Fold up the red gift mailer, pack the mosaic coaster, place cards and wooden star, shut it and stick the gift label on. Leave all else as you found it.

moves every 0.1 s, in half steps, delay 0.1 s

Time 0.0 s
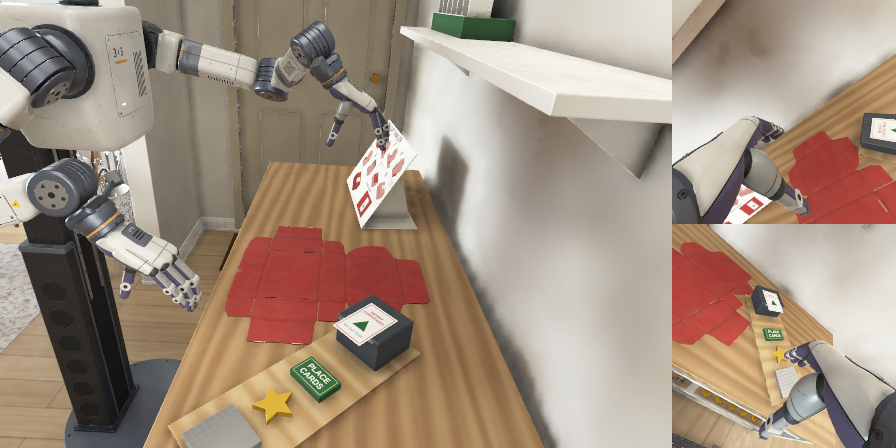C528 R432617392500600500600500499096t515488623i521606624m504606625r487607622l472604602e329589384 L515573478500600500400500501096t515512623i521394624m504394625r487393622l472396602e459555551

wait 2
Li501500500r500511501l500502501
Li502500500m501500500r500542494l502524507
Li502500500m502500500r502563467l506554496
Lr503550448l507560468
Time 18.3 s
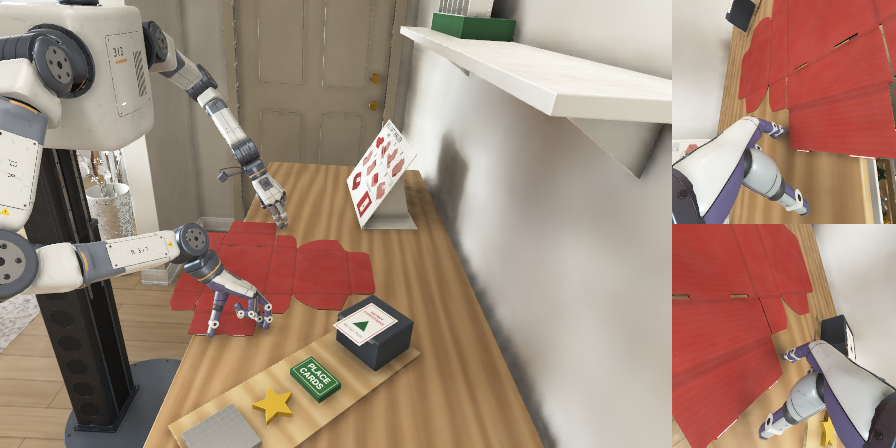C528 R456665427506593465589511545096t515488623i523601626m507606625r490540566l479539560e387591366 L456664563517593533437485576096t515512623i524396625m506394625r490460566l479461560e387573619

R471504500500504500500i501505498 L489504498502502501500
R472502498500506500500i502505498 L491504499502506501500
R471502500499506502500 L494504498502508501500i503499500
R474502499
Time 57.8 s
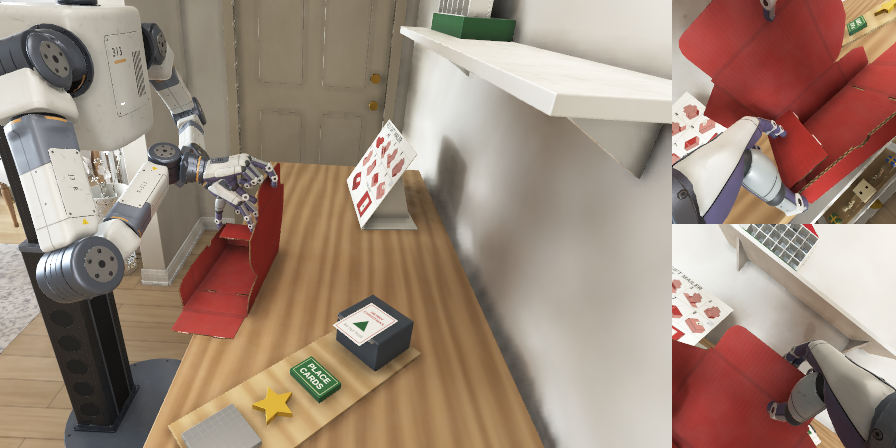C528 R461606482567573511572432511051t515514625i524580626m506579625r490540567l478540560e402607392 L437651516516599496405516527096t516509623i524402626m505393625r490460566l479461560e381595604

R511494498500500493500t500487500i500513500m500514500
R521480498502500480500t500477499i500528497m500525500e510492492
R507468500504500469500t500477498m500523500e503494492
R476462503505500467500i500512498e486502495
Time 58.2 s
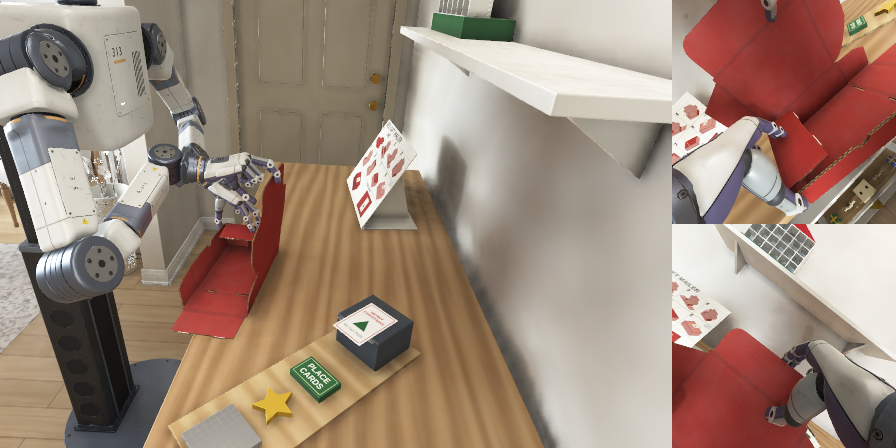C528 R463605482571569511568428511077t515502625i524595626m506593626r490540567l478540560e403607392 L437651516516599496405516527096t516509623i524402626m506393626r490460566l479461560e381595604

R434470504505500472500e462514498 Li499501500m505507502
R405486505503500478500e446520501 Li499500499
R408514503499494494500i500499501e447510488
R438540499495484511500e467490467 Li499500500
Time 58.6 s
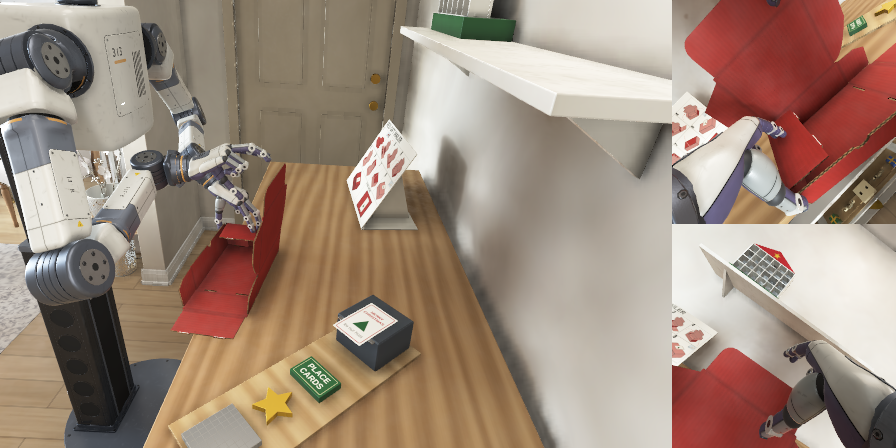C528 R453598483583554513553416509096t515488623i524607624m506606625r490540567l478540560e397609391 L437651516516599496405516527096t516509623i523402626m506393626r490460566l479461560e381595604

R467558492491476523500e486472449 Li500503501
R478566490490474529500e497464444 Lm504508501
R478566490488474531500e500462447 Lt499499500i500503501
R477566491488474528500e502462451
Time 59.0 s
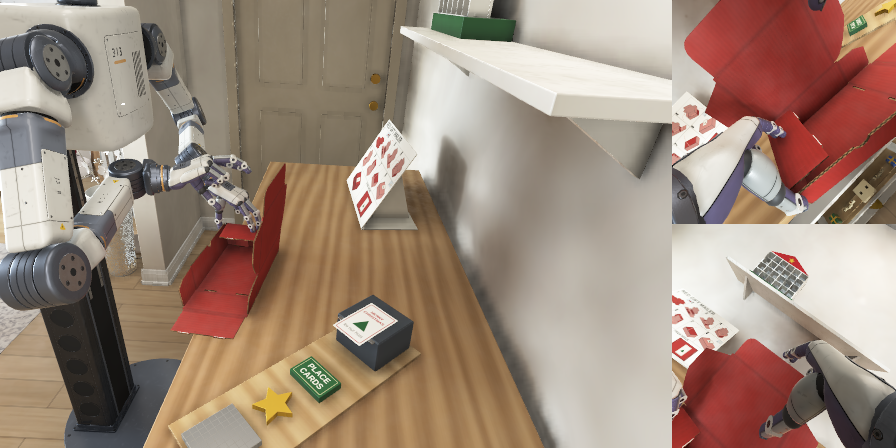C528 R442608482575563521560423520096t515488623i523604625m506606625r490540567l478540560e393605383 L437651516516599496405516527096t516509623i523402626m507393625r490460566l479461560e381595604

R476566493488472528500e506462453 Lm504508502
R477564491488472528500e509462458 Li500501500
R478562492488472528500e515462464
R482560495486472527500e520464470
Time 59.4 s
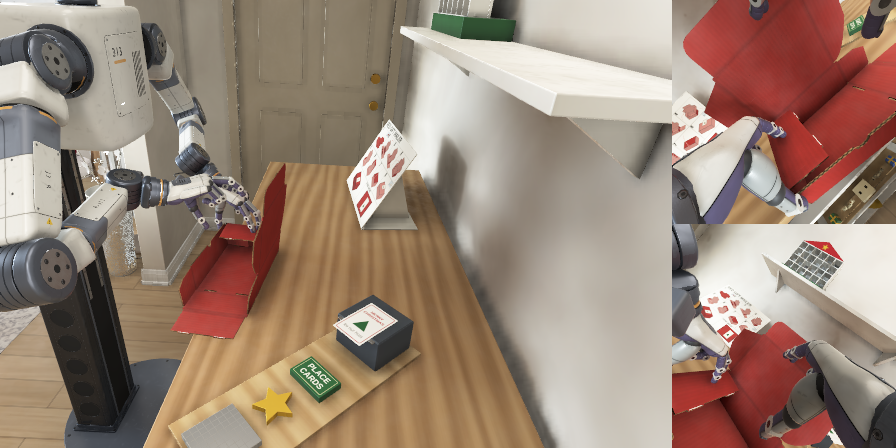C528 R436621481557578526568437538096t515488623i523604625m506606625r490540567l478540560e394598375 L437651516515599496405516527096t516509622i523402626m507393625r490460566l479461560e382595604

R486554495485472526500e526466477
R489548498484470523500e532468481 Lm503509503
R493540500484470520500e539468486 Lm502509503
R498534503483468518500e549468492
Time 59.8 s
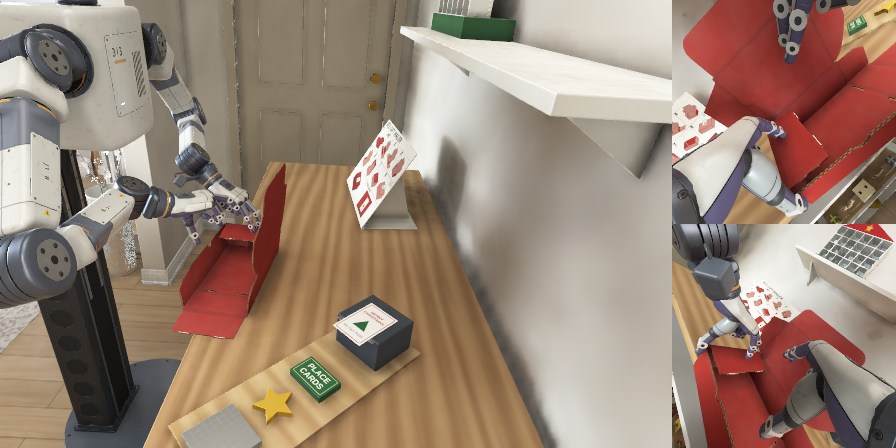C528 R432632480538588527568453556096t515488623i523604625m506606625r490540567l478540560e399591370 L437651516515599496405516527096t516509622i523402626m507393625r490460566l479461560e382595604

R502528504481468516500
R505526503483468515500
R504522505481468514500 Lm502510502
R505522506481466514500
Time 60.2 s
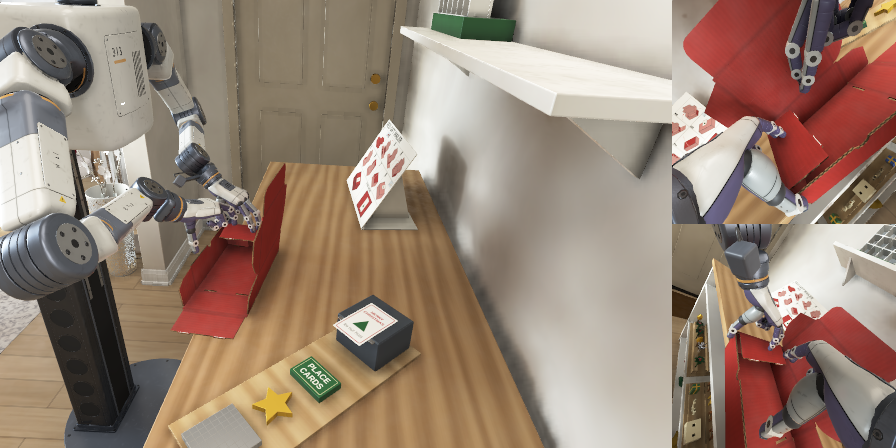C528 R431638481523595522558468575096t515488623i523604625m506606625r490540567l478540560e408585369 L437651516516599496405516527096t515509622i523402626m507393625r490460566l479461560e382595604

R504522508481466514500 Li501502501m502510503
R505522506481468514500
R504522508481468514500 Lm502510503
R505522506481468514500 Li501501500
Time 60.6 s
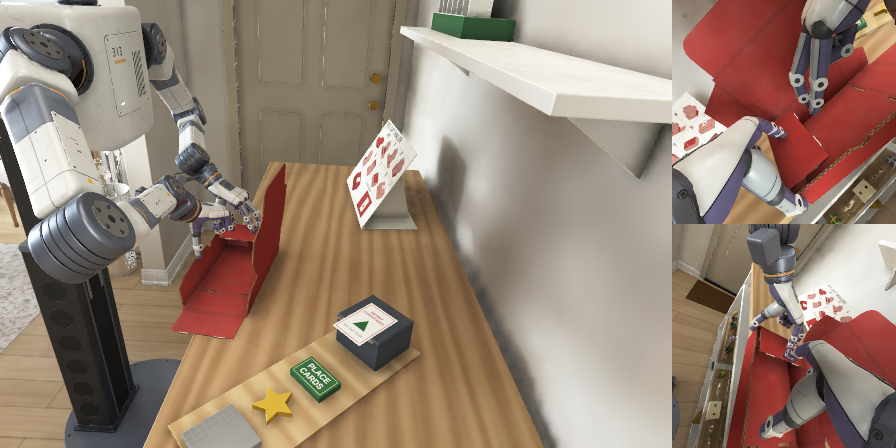C528 R430643482511598514542483589096t515488623i523604625m506606625r490540567l478540560e422579373 L437651516516599496405516527096t515509622i523403627m507393625r490460566l479461560e382595604

R503534507481468514500
R501550506482470512500 Li501500499
R498570506487476508500e548492550 Li501499499
R495584507495484504500e521520541 Li500501500m501511502
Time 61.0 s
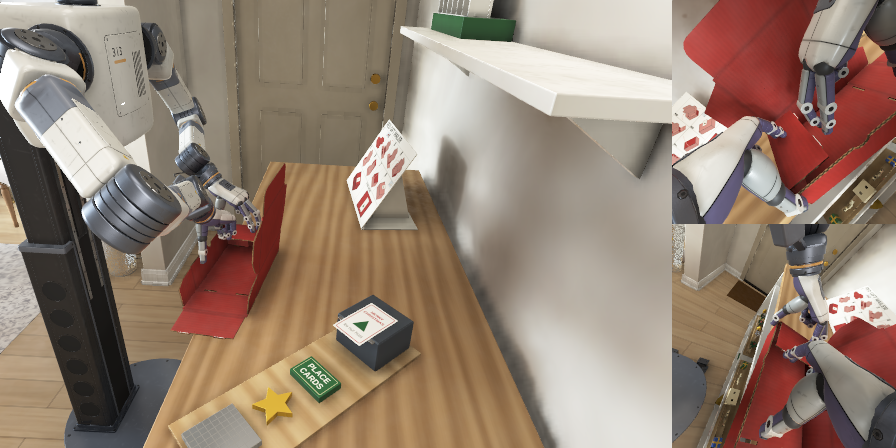C528 R430649483502600502523497597096t515488623i523604625m506606625r490540567l478540560e436572381 L437651516516599496405516527096t515509622i523403626m507393625r490460566l479461560e381595604

R495570504499492502500 Li500502501
R497538501 Li499503501
R501510498 Li499503501
Li500502500
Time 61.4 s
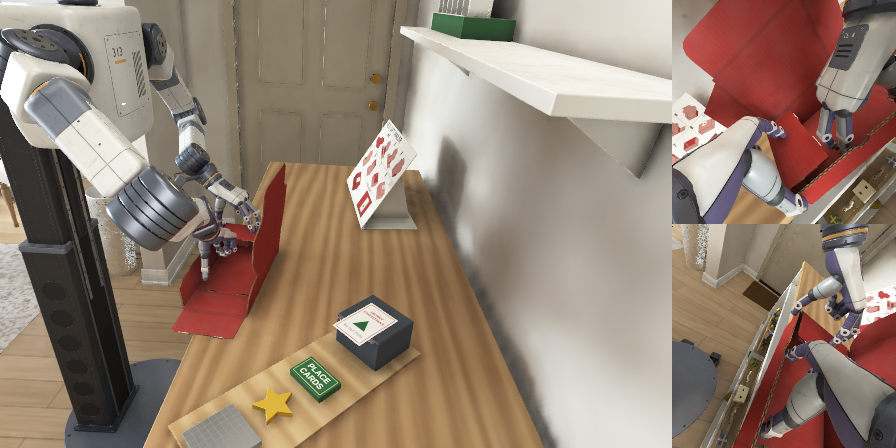C528 R429662483500600500515500599096t515488623i523604625m506606625r490540567l478540560e438575387 L437651516516599496405516527096t515509622i523403626m506393625r490460566l479461560e382595604

hold
hold
Li500500501
Li500501500m502511502
hold
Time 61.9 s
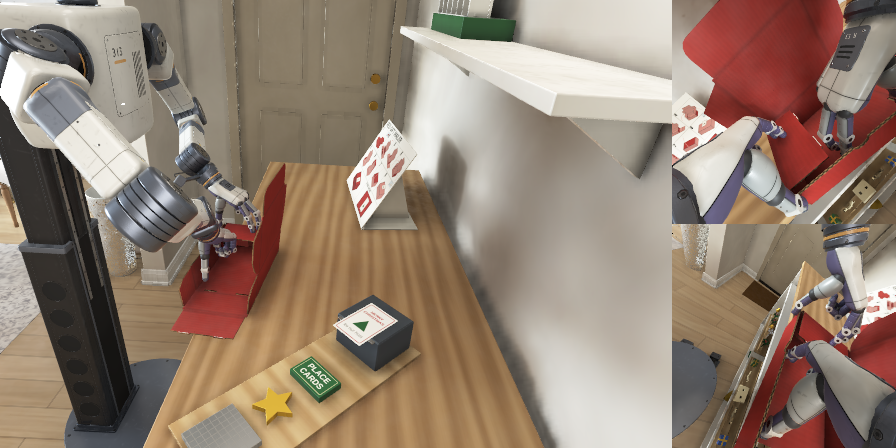C528 R429662483500600500515500599096t515488623i523604625m506606625r490540567l478540560e438575387 L437651516516599496405516527096t515509622i523403626m506393625r490460566l479461560e382595604

Li500501500
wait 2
Li500502501
Lt500499500i500501500
hold
Lm503511503
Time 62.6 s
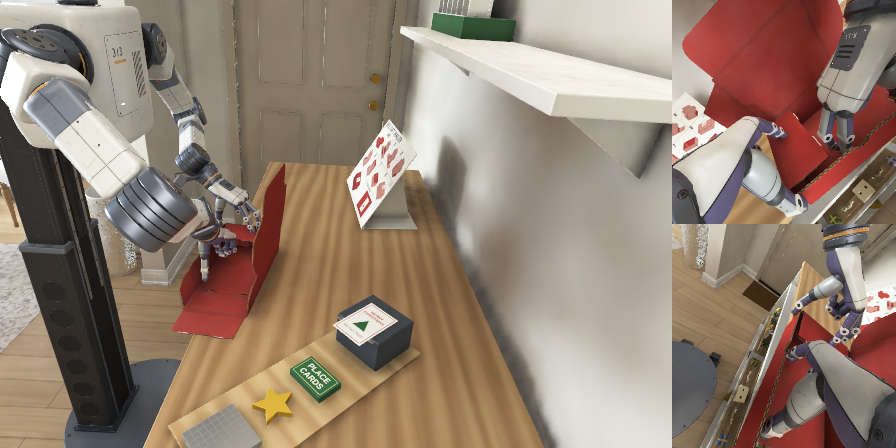C528 R429662483500600500515500599096t515488623i523604625m506606625r490540567l478540560e438575387 L437651516515599496405516527096t515509622i523403627m506393625r490460566l479461560e382595604

Lt501498500
Li499500500
Lm502512503
hold
Li500501500
hold
hold
Lt500499501
Li500502501
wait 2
Lm502512502
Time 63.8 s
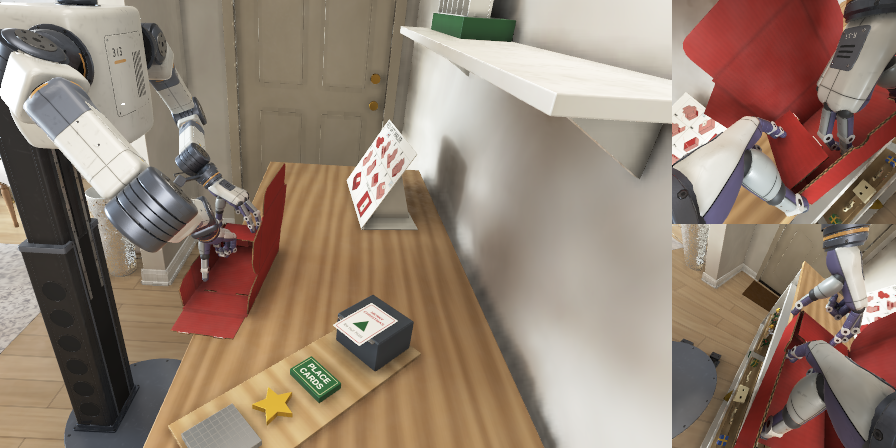C528 R429662483500600500515500599096t515488623i523604625m506606625r490540567l478540560e438575387 L437651516516599496405516527096t516510623i523403627m506393625r490460566l479461560e382595604

hold
Li500501500
hold
Li500499500
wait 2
Li500499499
Li500498499
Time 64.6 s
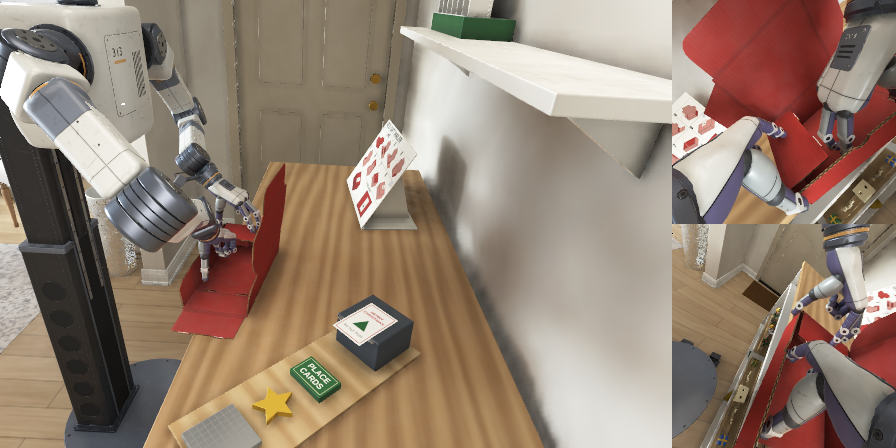C528 R429662483500600500515500599096t515488623i523604625m506606625r490540567l478540560e438575387 L437651516515599496405516527096t516509623i523402627m506393625r490460566l479461560e382595604

Lt501499500
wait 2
Li500501500
hold
Li500502501
Li500503501
Li500502501
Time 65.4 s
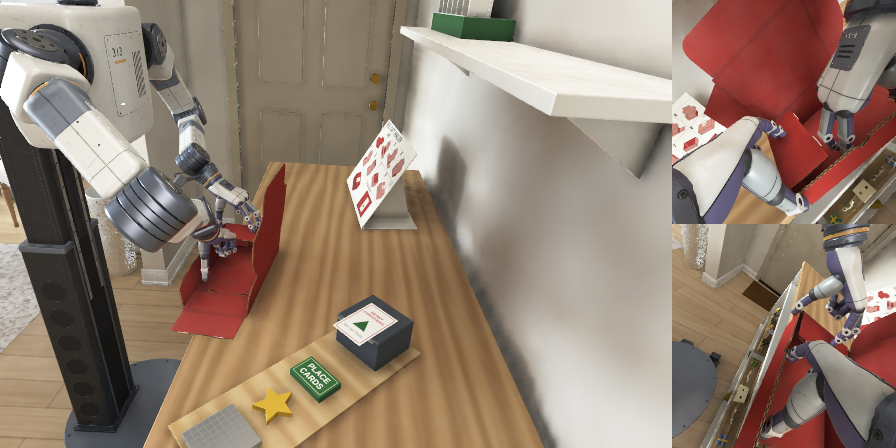C528 R429662483500600500515500599096t515488623i523604625m506606625r490540567l478540560e438575387 L438651516516599496405516527096t517510623i523401626m506394625r490460566l479461560e382595604

Li500501500
hold
Li500500499
R503502499
R509512494500506500500 Li499502501
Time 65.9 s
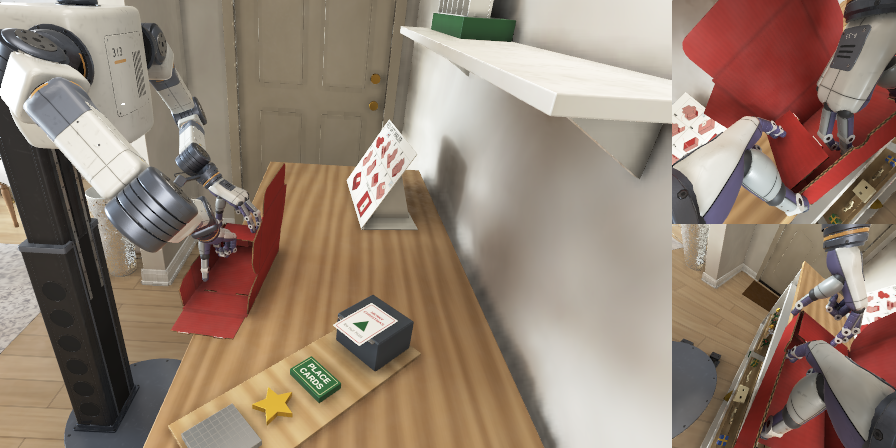C528 R429662483500600500515500599096t515488623i523604625m506606625r490540567l478540560e438575387 L438651516516599496405516527096t517510623i523402626m506394625r490460566l479461560e382595604

R513524487500512500500 Li500500501
R513532487500512500500 Li500497500
R507530493 Li501493498
R506520499 L498520496500506510500i501493497
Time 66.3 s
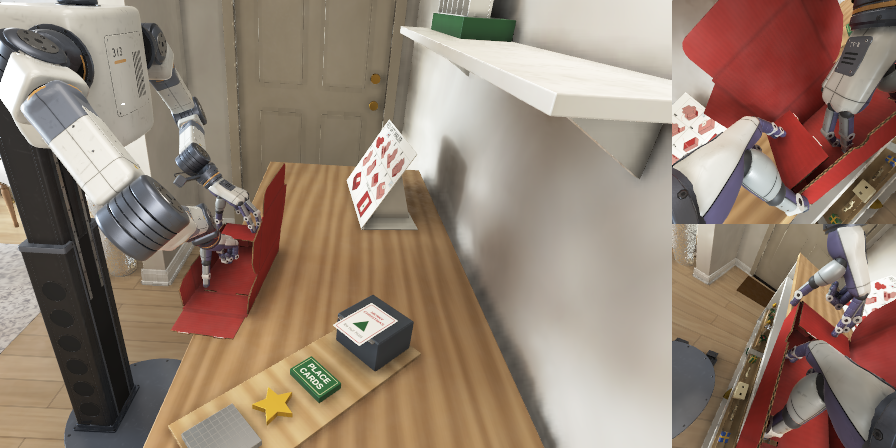C528 R431666482500600500521500598096t515488623i523604625m507606625r490540567l478540560e435578385 L438651516515599496405516527096t517510623i523400626m506393625r490460566l479461560e382595604

L503520492502510508500t500499500
R502514497496502502500 L507520490502514508500i500497499
R502512497m499502501 L511518488500516510500m504511503
L512522489503514514500m505510503
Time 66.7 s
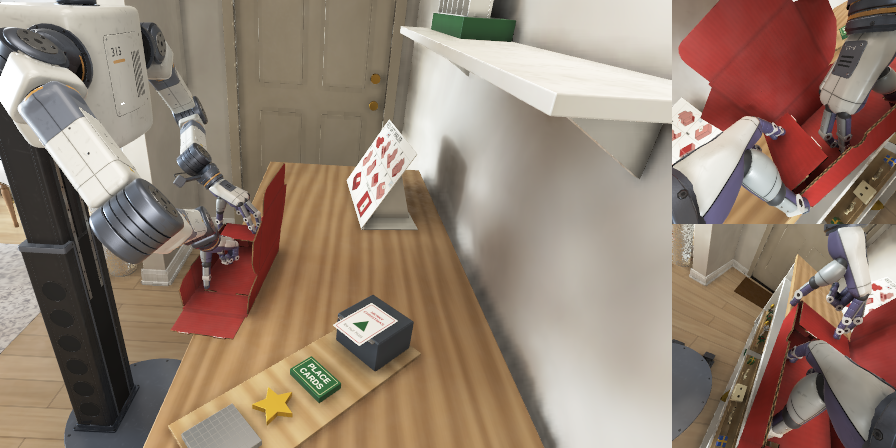C528 R431666482501600502522498598096t515488623i523604625m507605625r490540567l478540560e433579385 L438651515516599496407517533096t517512622i524397625m505396625r490460566l479461560e383595604

Rt501500500m499503501 L511524491504508519500t499496501
L510524492505504518500m505507502
L508520496504502515500t499495501
Rt501500500 Lm501502501
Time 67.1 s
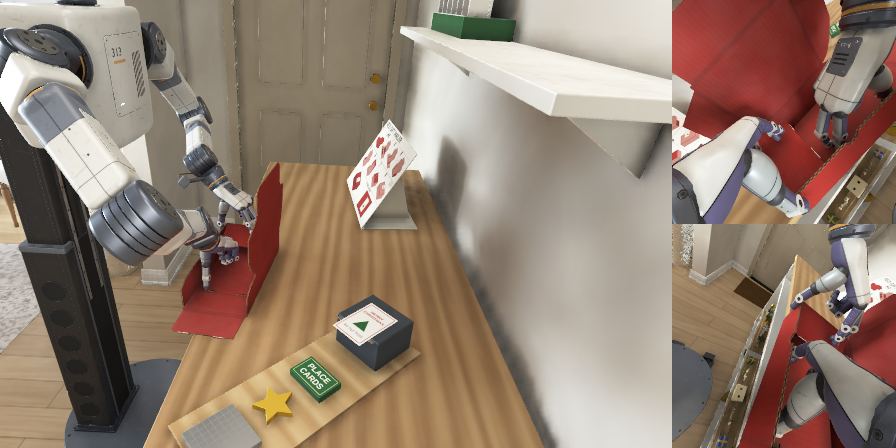C528 R431666482501600502522498598096t515488623i523604625m507606625r490540567l478540560e433580385 L439653513509600497408510538096t516511622i524395624m510401627r490460566l479461560e387595604

Lm501499500
Rm498503501 Lm500498500
Lt499498500m500498499
Rt501500499 Lm499497499
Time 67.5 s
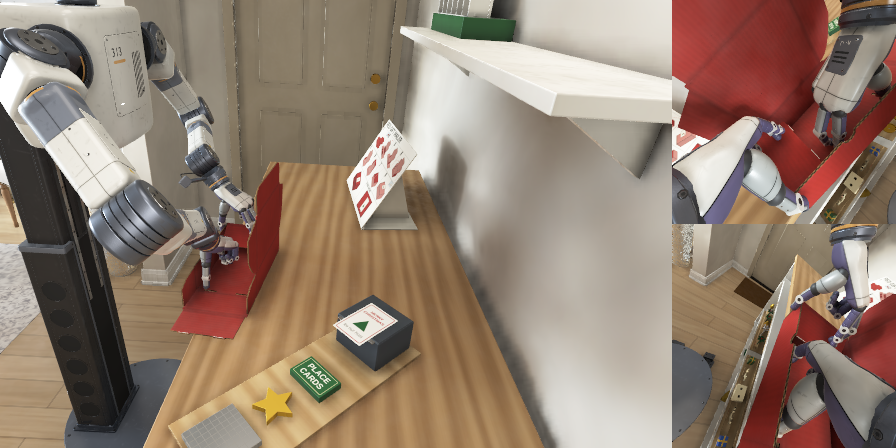C528 R431666482501600502522498598096t515488623i523604625m507606625r490540567l478540560e433580385 L439653514507600497408508538096t516509623i524395624m511400627r490460566l479461560e388595603

Rt501501499 Lm499496499
Rt501503500 Lm498496499
Rt500501501 Lm497496499
Rm499503501
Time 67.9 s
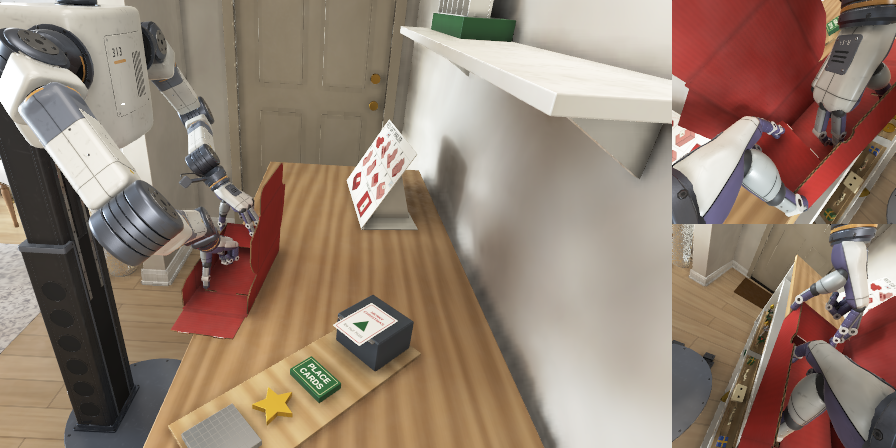C528 R431666482501600502522498598096t516490622i523604625m506606625r490540567l478540560e433580384 L439653513507600497408507538096t516509622i524395624m510395625r490460566l479461560e388595603

Rt499499501m499503501 Lm496498500
Lm496499500
Rt499498500 Lm496500500
hold
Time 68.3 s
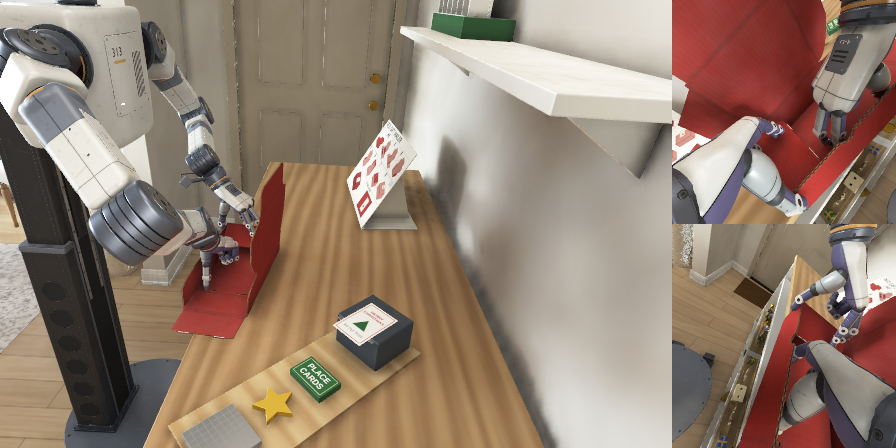C528 R431666482501600502522498598096t515489623i523604625m506606626r490540567l478540560e433580384 L439653513507600497408507538096t515509622i524395624m507392625r490460566l479461560e388595603

Rt499498499 Lm497501501
hold
Rm499503500
Lm498502501
L502504504499500502500
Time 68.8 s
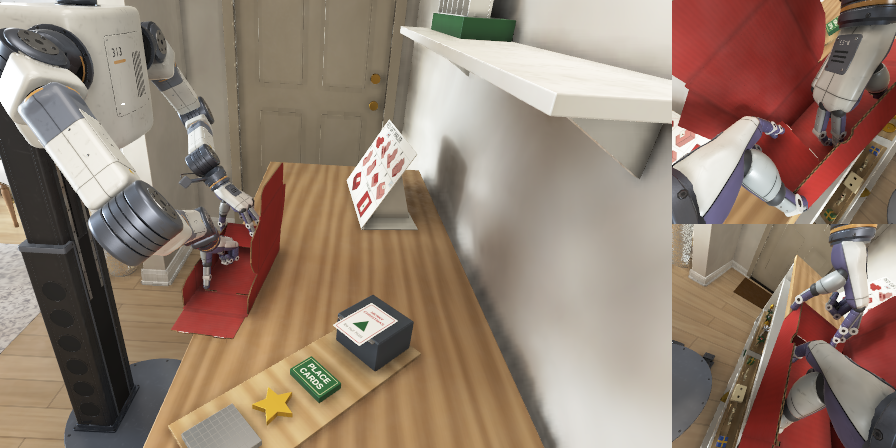C528 R431666482501600502522497598096t515487622i523604625m506607625r490540567l478540560e433580384 L439653513507600497408508538096t515509622i524395624m505392625r490460566l479461560e388595603

Rt500501500 L495506511499506504500t501499500
L488506521499512509500
L485508526498522511500t500501501m499504500
Rm499501501 L486508527497530512500t499504501
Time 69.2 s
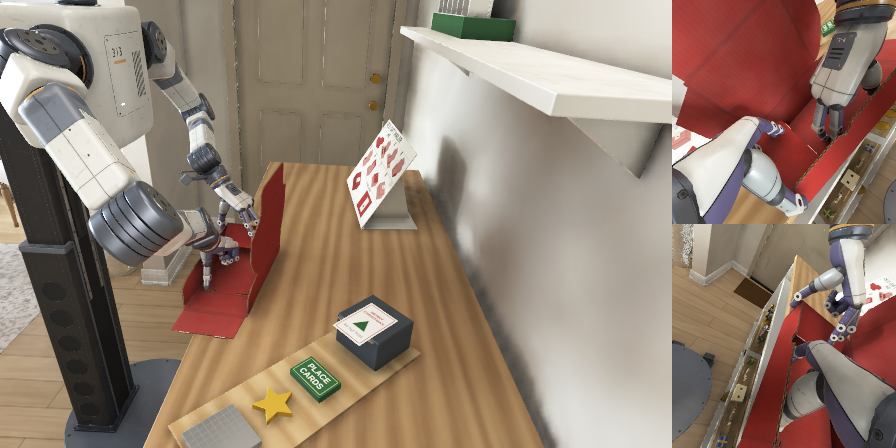C528 R431666482501600502522497598096t515488622i523604625m506608625r490540567l478540560e433580384 L438654515505600496410506543096t516508622i524395624m505389625r490460566l479461560e388592605

Rt501500501 L496508527498536511500m500508501
L510508524499534512500m500509501
Rt501501500m499501500 L522508517499526512500
L531508512498516511500m499509502
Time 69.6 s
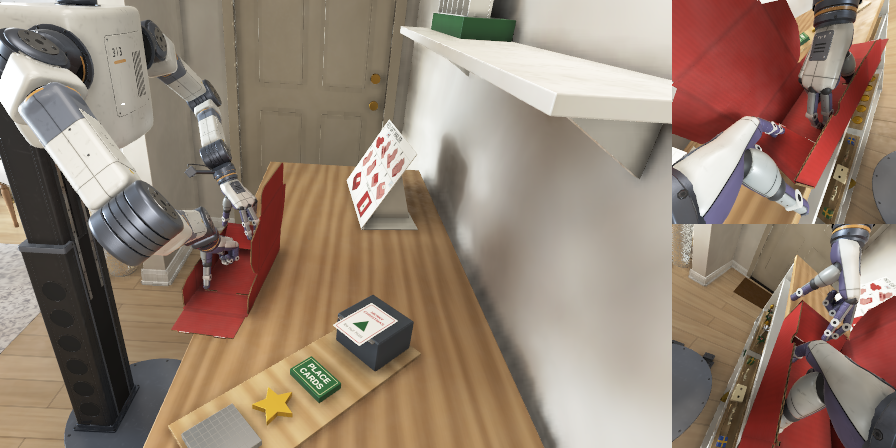C528 R431666482501600502522498598096t515487623i523604625m506607625r490540567l478540560e433580384 L437654519498600494422502562096t515512623i524395624m506391624r490460566l479461560e392583612

L537506503496506509500m499507502e537484499
Rt501500500m499500501 L539506500495496511500
Rt500498499 L538506497493488510500m498502501
Rt500496498 L532506495493482510500m498500501
